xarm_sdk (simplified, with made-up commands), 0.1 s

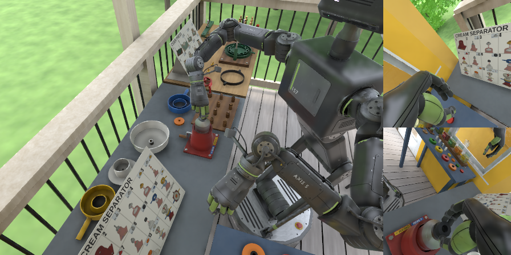R 398 -237 219, -1 0 -100, 14 99 0, 25, tips 14 28 124, 24 68 125, 6 67 125, -9 41 60, -21 40 54. L 525 247 324, 5 2 -100, -94 -33 -5, 17, tips 15 -31 124, 24 -63 125, 6 -63 125, -10 -40 66, -21 -39 60. Base. Camera 697 518 964, -21 -66 -72, -95 31 -1
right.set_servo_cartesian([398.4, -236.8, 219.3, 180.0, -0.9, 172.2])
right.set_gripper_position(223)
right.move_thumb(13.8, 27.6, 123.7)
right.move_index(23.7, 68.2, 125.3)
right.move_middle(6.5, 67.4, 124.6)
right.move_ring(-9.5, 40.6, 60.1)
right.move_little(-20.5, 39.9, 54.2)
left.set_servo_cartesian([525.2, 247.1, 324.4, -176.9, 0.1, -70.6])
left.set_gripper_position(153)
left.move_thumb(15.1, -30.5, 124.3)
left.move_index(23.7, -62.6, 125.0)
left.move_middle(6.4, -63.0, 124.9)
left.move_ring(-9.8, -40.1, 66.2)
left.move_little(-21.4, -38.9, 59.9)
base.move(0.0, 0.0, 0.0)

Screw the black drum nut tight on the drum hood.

right.set_servo_cartesian([397.7, -236.7, 218.8, 180.0, -0.9, 151.0])
right.set_gripper_position(87)
right.move_thumb(17.8, 44.6, 118.7)
right.move_index(22.7, 59.3, 122.4)
right.move_middle(5.5, 60.8, 121.9)
right.move_ring(-10.0, 41.1, 57.4)
right.move_little(-20.7, 39.8, 52.8)
left.set_servo_cartesian([526.1, 247.1, 323.8, -176.9, 0.1, -70.6])
left.move_thumb(15.2, -30.8, 125.0)
left.move_index(23.5, -62.0, 124.9)
left.move_middle(6.5, -63.1, 124.9)
left.move_ring(-9.7, -40.3, 65.9)
left.move_little(-21.2, -38.9, 60.0)
base.move(-0.1, -0.1, 0.0)
